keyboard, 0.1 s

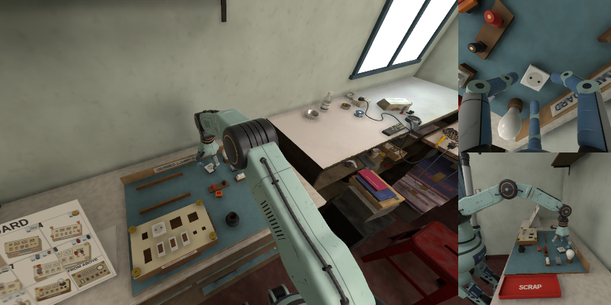R -95 659 599, 0 100 0, -64 0 77, 62, tips 0 -39 146, 34 20 147, -34 20 147. Base. Camera 732, 0 70 71, 100 0 0

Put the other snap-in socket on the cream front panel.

> f4 w1
